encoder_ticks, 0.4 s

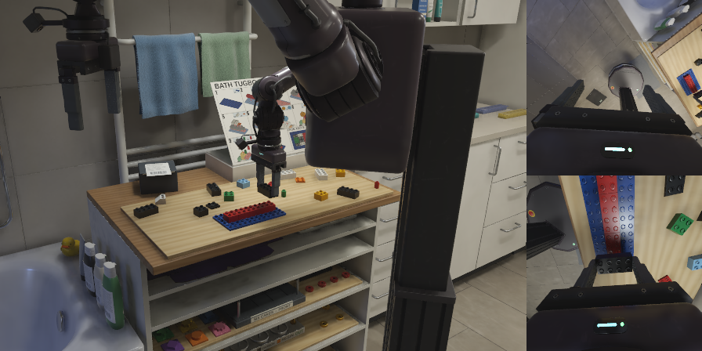R joints 63 90 -94 125 -64 -17 74, 288 -363 89, 0 0 -100, 73 -69 0, 62. L joints 150 32 -134 102 -75 45 146, 468 208 425, 0 0 -100, 0 -100 0, 110. Torso joints 845. Base. Camera 30 937 618, 19 -92 -35, -98 -21 1
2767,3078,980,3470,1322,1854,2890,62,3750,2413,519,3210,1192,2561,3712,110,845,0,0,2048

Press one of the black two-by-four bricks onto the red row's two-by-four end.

2763,3083,977,3471,1329,1852,2884,53,3751,2414,519,3212,1192,2560,3713,110,845,0,0,2048
